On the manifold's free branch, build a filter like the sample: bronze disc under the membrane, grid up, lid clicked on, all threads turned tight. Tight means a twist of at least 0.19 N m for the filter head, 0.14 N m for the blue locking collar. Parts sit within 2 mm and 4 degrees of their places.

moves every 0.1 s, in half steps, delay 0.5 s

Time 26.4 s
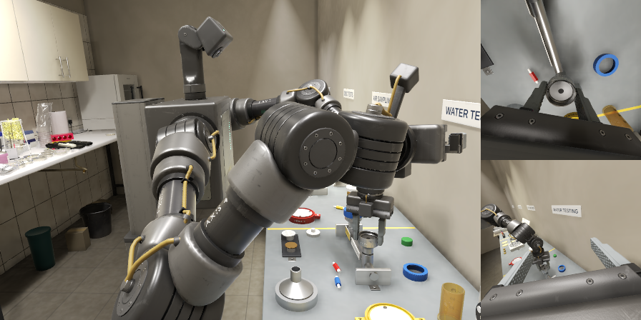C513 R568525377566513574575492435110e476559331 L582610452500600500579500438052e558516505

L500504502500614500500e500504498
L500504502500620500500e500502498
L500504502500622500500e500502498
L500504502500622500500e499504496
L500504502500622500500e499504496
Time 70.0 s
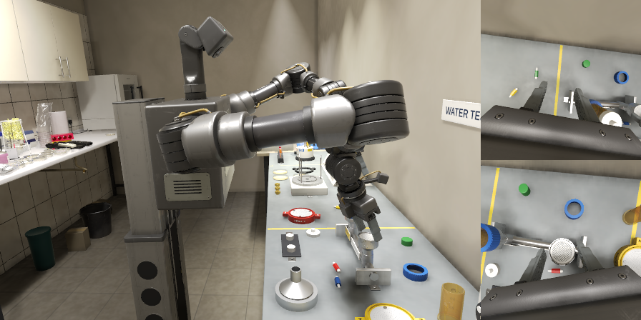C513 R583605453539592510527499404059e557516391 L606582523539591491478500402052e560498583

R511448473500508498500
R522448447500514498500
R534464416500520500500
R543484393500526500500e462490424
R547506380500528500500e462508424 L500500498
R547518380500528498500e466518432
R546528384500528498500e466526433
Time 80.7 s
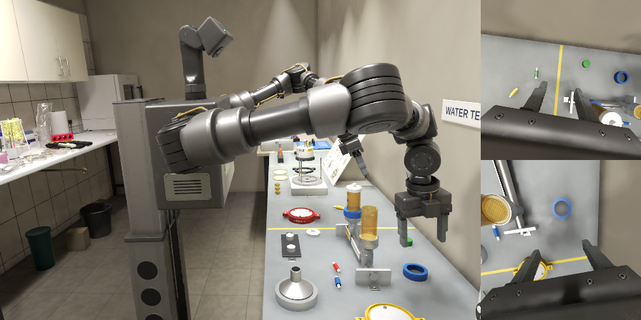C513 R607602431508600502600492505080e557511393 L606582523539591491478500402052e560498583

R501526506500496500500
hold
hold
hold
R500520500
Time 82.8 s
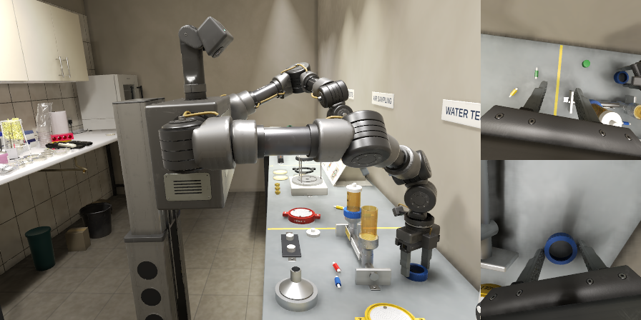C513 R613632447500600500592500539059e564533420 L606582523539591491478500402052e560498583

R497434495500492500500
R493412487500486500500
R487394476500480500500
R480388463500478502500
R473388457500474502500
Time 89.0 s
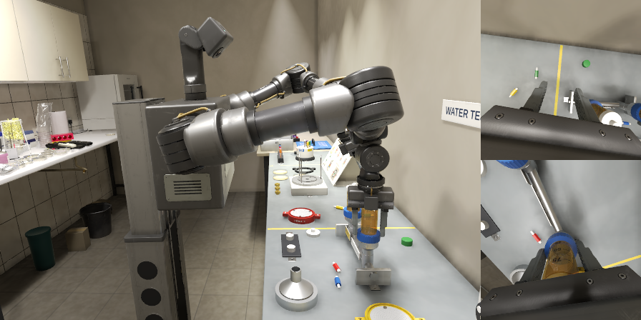C513 R582605453500600500592500462058e559511402 L606582523539591491478500402052e560498583

R498502498500626500500
R498502498500626500500e500498502
R498502498500626500500e500500502
R498502498500626500500e500500502
R498502498500626500500e500500502
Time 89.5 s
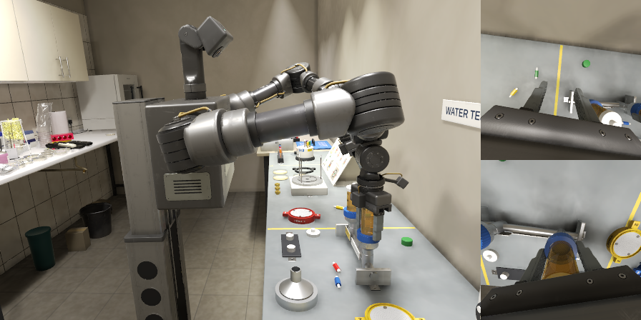C513 R582605453500600500516500401058e560513401 L606582523539591491478500402052e560498583

R498502500500626500500
R498502500500624500500e500502500
R498502500500626500500e500500498
R498502500500626500500e500500500
R498502500500626500500e500498500
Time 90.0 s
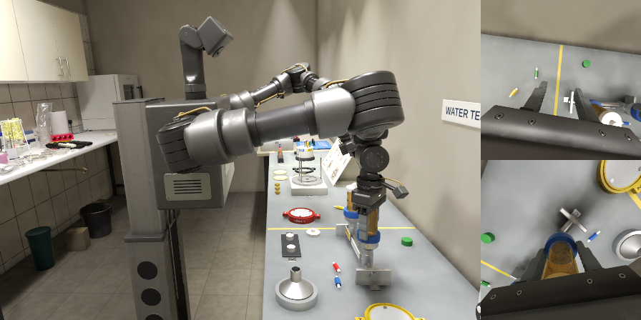C513 R582605452500600500424500435058e560513401 L606582523539591491478500402052e560498583

R498502500500626500500e500500498
R498502500500622500500
R500502500500612500500e501514494
R500502500500594500500
R500502500500560500500
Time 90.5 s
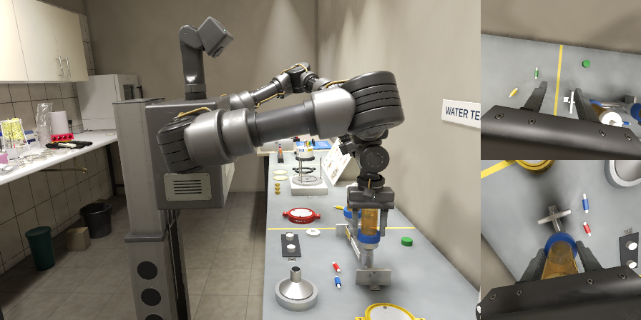C513 R582605452500600500405500530058e560513401 L606582523539591491478500402052e560498583

hold
hold
hold
R500502500500500500512
hold
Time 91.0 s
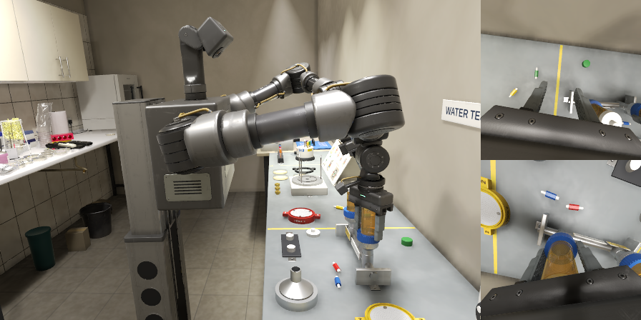C513 R582605453500600500467500594058e560514401 L606582523539591491478500402052e560498583

hold
hold
R498498500500494500500
R498498500500468500500
R500498500500438500500
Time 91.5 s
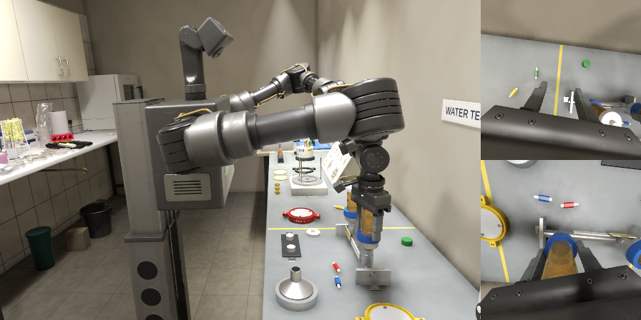C513 R582605453500600500479500598058e560515400 L606582523539591491478500402052e560498583

R500500500500408500500e498478509
R500500500500390500500
R500500500500382500500
R500500500500378500500
R500500500500380500500e496472511
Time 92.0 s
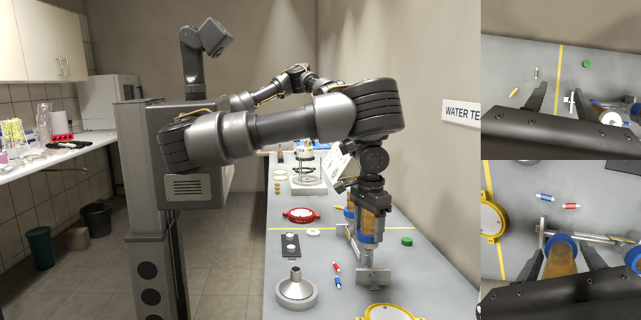C513 R582606452499600500467500595070e560515400 L606582523539591491478500402052e560498583

R500500500500380500500
R500498500500380500500
R498500500500378500500
R500500500500378500500
R500500500500380500500e495472515
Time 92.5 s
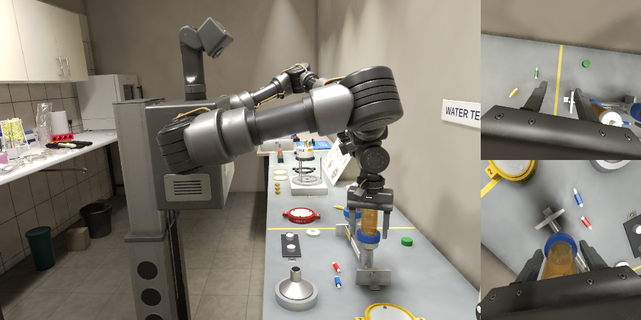C513 R582606452500600500406500533070e559511402 L606582523539591491478500402052e560498583

R500498498500380500500
R500498500500378500500
R500500500500380500500e497488505
R500500500500380500500e498496502
R500500500500380500500
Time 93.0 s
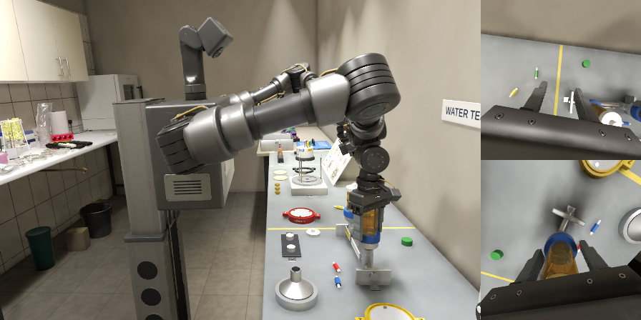C513 R582606453500600500419500441070e559505405 L606582523539591491478500402052e560498583

R500500500500378500500e501504494
R500500500500378500500
R500500500500380500500e501504494
R500500500500380500500
R498500500500380500500e500500500
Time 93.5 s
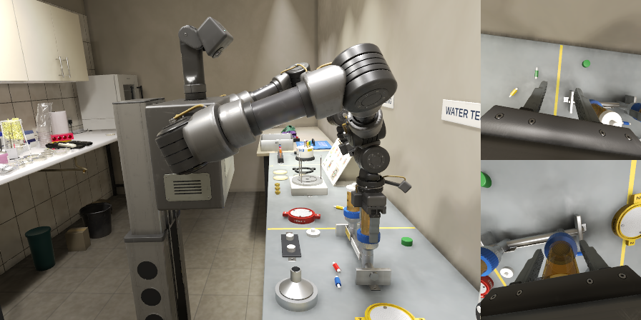C513 R582606453500600500503500400070e558501408 L606582523539592491478500402052e560498583

R498500500500378500500e500500500
R500500500500378500500
R500500500500380500500e501504496
R500498500500380500500
R500500500500380500500e501506496
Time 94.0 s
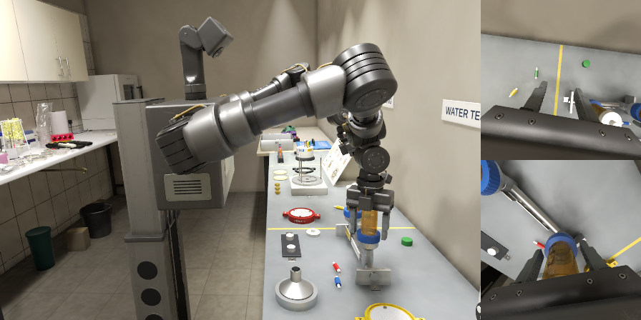C513 R582606453500600500585500447070e558501408 L606582523539592491478500402052e560498583

R500498500500380500500e500502500
R500500500500392500500
R500500500500408500500
R500500498500444500500
R498500500500474500500
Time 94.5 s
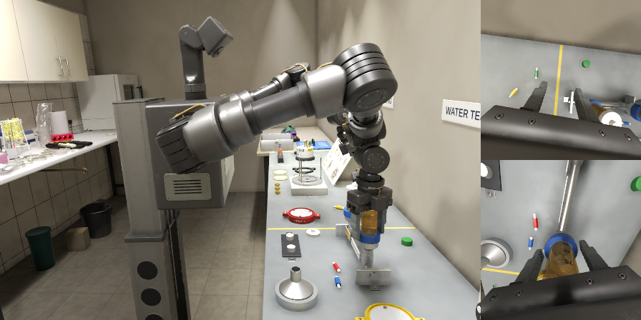C513 R582606453500600500591500540070e558501407 L606582523539591491478500402052e560498583

hold
R500500500
hold
R500498500500502500460
R500500500500502500460
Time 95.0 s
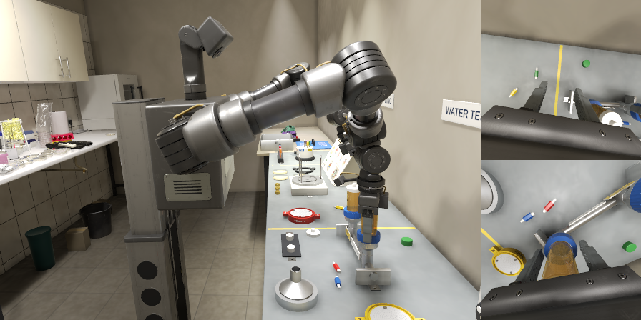C513 R582606453500600501543500590070e557500408 L606582523539591491478500402052e560498583

R500500500500500500460
R500500500500500500460
R500500500500500500490
R500500500500500500490
R500500500500516500490
R500500500500546500500
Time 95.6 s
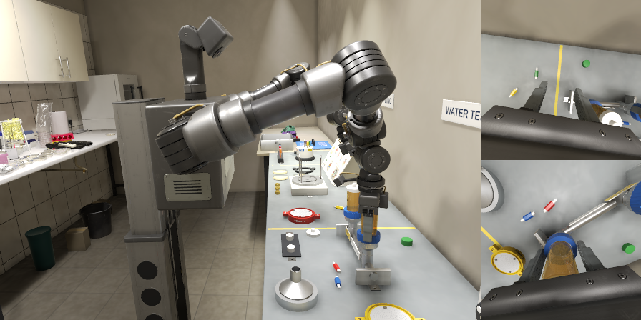C513 R582606453500600501542500591059e557500408 L606582523539591491478500402052e560498583

R500500500500578500500
R500500500500602500500
R500500500500616500500
R500500500500620500500
R500500500500622500500
R500500500500622500500e504520489
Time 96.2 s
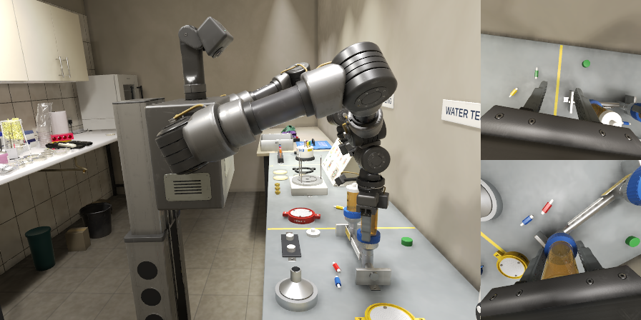C513 R582606453500600500557500582058e557500408 L606582523539591491478500402052e560498583

R500500500500620500500
R500500500500620500500
R500500500500622500500
R498500500500622500500
R498500500500622500500e502520491
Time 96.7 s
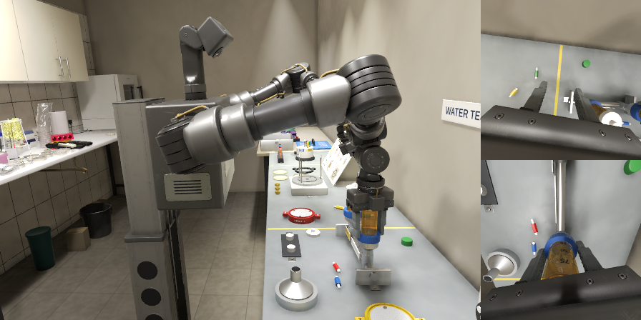C513 R582606453500600500600500502058e559506404 L606582523539591491478500402052e560498583

R498500500500622500500
R498500500500622500500e500502498
R498500500500622500500e500498500
R498500500500622500500
R498500500500622500500e500498498
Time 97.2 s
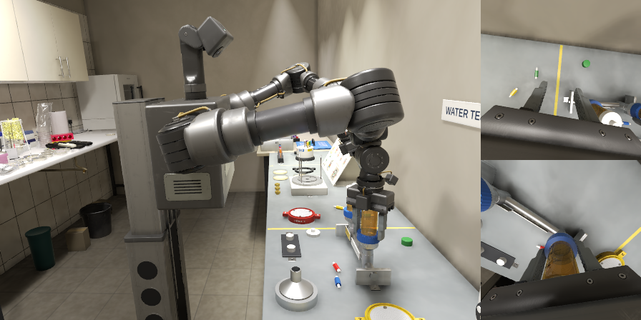C513 R582606453500600500558500419058e559511402 L606582523539592491478500402052e560498583

R498500500500622500500e500498498
R498500500500622500500
R498500500500620500500e500498498
R498500500500622500500e500500498
R498500500500622500500e498494502
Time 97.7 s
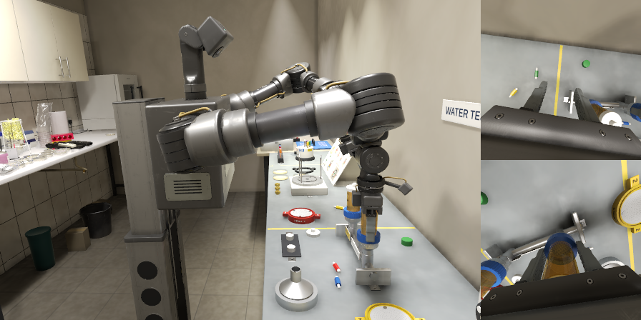C513 R582606453500600500465500406058e560513401 L606582523539591491478500402052e560498583

R498500500500622500500e498494502
R498500500500622500500
R498500500500622500500e502506498
R498500500500620500500e500498498
R500500500500622500500
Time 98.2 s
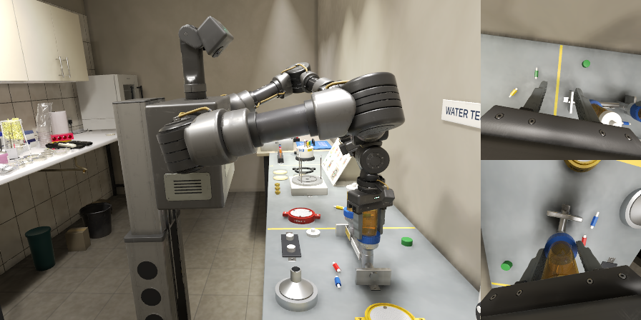C513 R582606452500600500403500477058e560513402 L606582523539592491478500402052e560498583

R500500500500614500500
R500500500500602500500
R500500500500576500500e502510498
R500500500500542500500
hold
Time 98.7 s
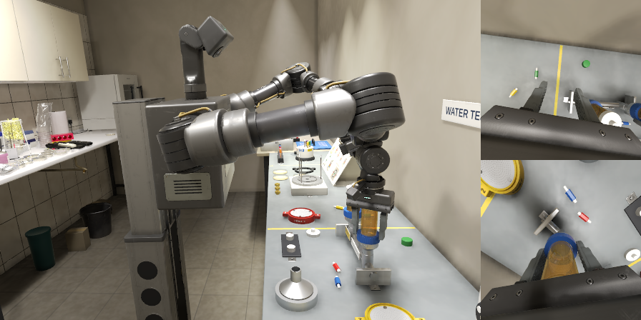C513 R582606452499600500427500568058e560513401 L606582523539592491478500402052e560498583

hold
hold
R500500500500498498512
hold
hold
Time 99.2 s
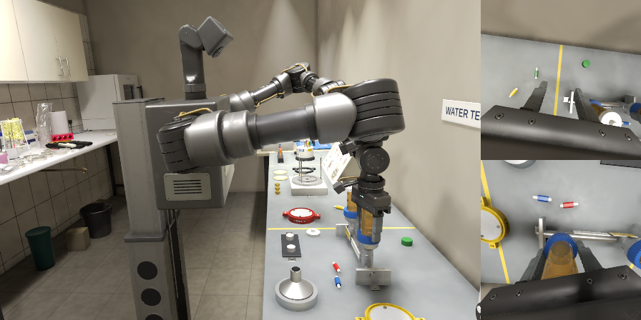C513 R582606453499600500481500598058e560515400 L606582523539591491478500402052e560498583

R500500500500500500500
hold
hold
R498500500500484500500
R498500500500454500500
R500500500500420500500
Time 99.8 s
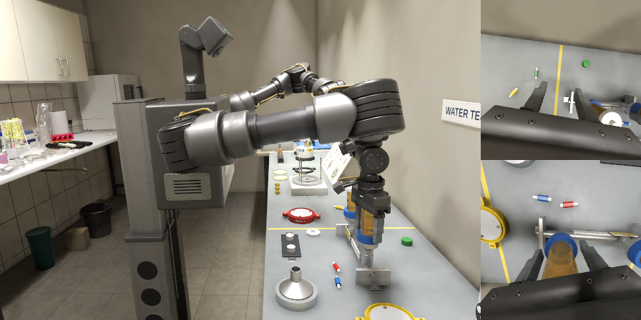C513 R582606453500600500480500598070e560515400 L606582523539591491478500402052e560498583

R500498500500396500500
R500498500498384500500e498476509
R500498500500378500500
R500500498500376500500e496472511
R500500500500374500500
R500500500500374500500
R500500500500376500500e497476513
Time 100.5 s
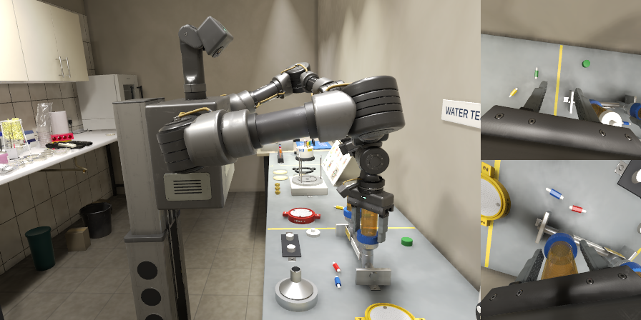C513 R582606453500600500441500581070e560514401 L606582523539591491478500402052e560498583

R500500500500376500500
R500498500500376500500
R500498500500376498500e495474515
R500500500500376498500
R500500500500376500500
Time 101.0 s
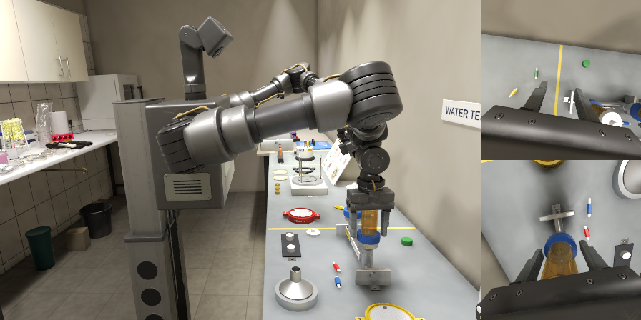C513 R582606453500600500400500494070e559508403 L606582523539591491478500402052e560498583

R498500500500376500500e498494502
R500498500500376500500
R500500500500376500500e501504496
R500500498500376500500
R498500500500374500500e500500498
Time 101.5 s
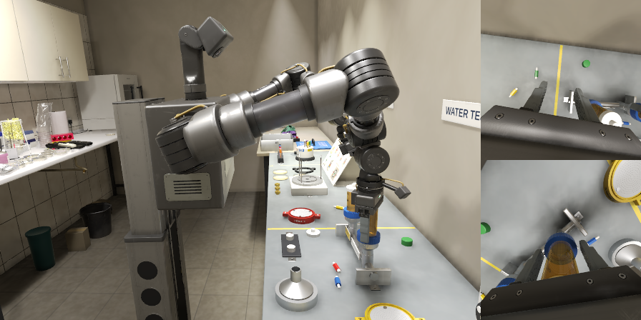C513 R582606453500600500450500413070e558502407 L606582523539592491478500402052e560498583

R500500500500376500500e498496502
R500500500500376500500
R500500500500376500500e501506496
R500498500500376500500
R500500500500384500500e501506496
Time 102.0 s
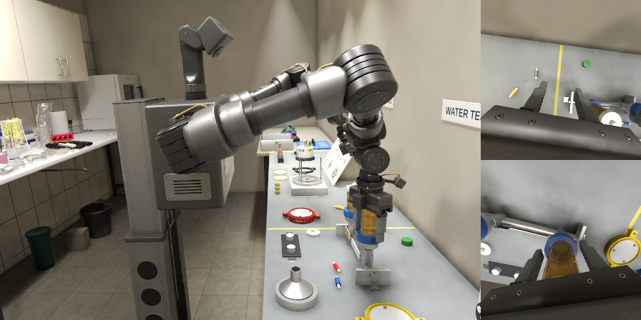C513 R582606453500600500546500411070e558501407 L606582523539591491478500402052e560498583

R500498500500396500500e500502500
R498500500500424500500
R500500500500460500500
R500500498500486500500
R500500500
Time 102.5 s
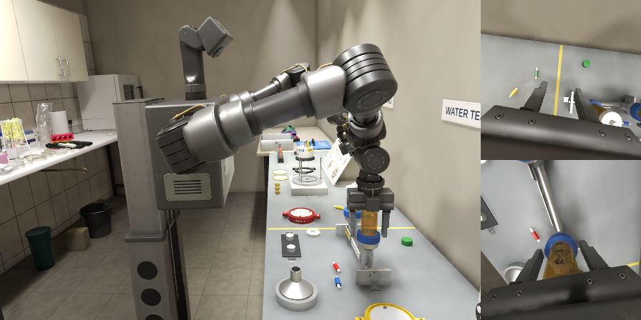C513 R582606453500600500600500492070e558501407 L606582523539591491478500402052e560498583

hold
R500500500500500500460
R500500500500500500460
R500500500500500500460
R500500500500500500490
